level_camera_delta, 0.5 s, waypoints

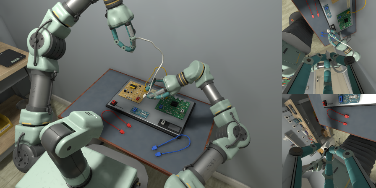R 50 612 607, -81 59 -1, 28 37 -89, 18, tips 0 -34 146, 8 4 147, -7 4 147. L -33 367 620, 34 93 -15, 40 0 91, 6, tips 0 11 148, 7 -9 146, -6 -9 145. Base. Camera 1744, 1 71 71, 100 -1 0

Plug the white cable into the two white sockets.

R485511500501500500499t500500500i499500499m501500499 L501500500500500500523t500462468i487528483m514528482 B500500500
